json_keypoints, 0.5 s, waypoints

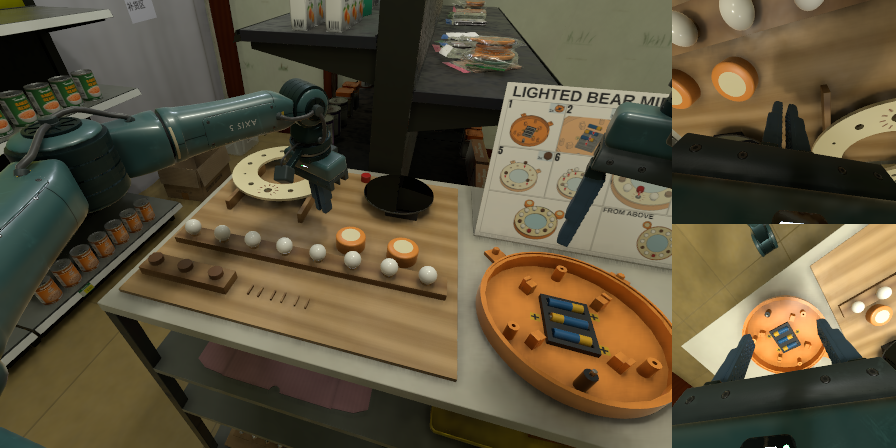R 403 -166 237, -7 1 -100, 33 95 -1, 80. L 606 204 71, 13 -9 -99, 42 90 -2, 6. Base. Head 17 39. Camera 112 25 448, 74 23 -63, 30 -96 0
{"right": {"points": [411.5, -167.0, 356.7, 386.2, -213.1, 237.7, 418.9, -118.1, 236.4]}, "left": {"points": [589.8, 214.7, 189.2, 611.3, 216.1, 70.4, 600.2, 192.4, 71.0]}, "base": [0.0, 0.0, 0.000], "head": [0.301, 0.682]}

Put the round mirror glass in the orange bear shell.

{"right": {"points": [504.4, -150.5, 341.9, 471.6, -136.5, 226.1, 500.1, -118.9, 225.0]}, "left": {"points": [625.3, 196.6, 182.5, 686.4, 190.7, 78.7, 682.5, 167.9, 80.3]}, "base": [0.0, 0.1, 0.000], "head": [0.299, 0.682]}
